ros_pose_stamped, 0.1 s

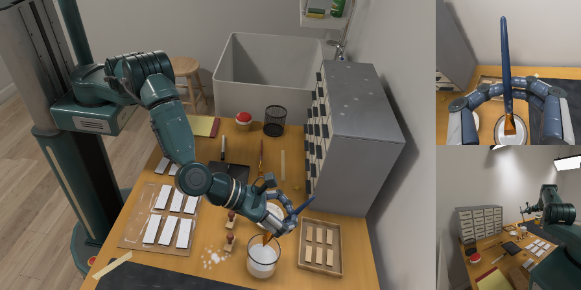R 667 -332 226, 91 8 -41, 9 -100 0, 7, tips 0 -12 107, 10 9 109, -10 10 109. Camera 580 -717 746, -14 74 -66, 98 19 0
pose: {position: {x: 0.6665, y: -0.3321, z: 0.2259}, orientation: {x: -0.838, y: -0.037, z: -0.544, w: 0.022}}
gripper: {position: 0.0067}
thumb: {thumb_x: 0.0000, thumb_y: -0.0118, thumb_z: 0.1074}
index: {index_x: 0.0097, index_y: 0.0090, index_z: 0.1091}
middle: {middle_x: -0.0097, middle_y: 0.0096, middle_z: 0.1094}

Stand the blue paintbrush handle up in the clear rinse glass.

pose: {position: {x: 0.6675, y: -0.3326, z: 0.2181}, orientation: {x: -0.838, y: -0.037, z: -0.544, w: 0.022}}
gripper: {position: 0.0000}
thumb: {thumb_x: 0.0000, thumb_y: -0.0070, thumb_z: 0.1044}
index: {index_x: 0.0097, index_y: 0.0054, index_z: 0.1074}
middle: {middle_x: -0.0097, middle_y: 0.0048, middle_z: 0.1071}
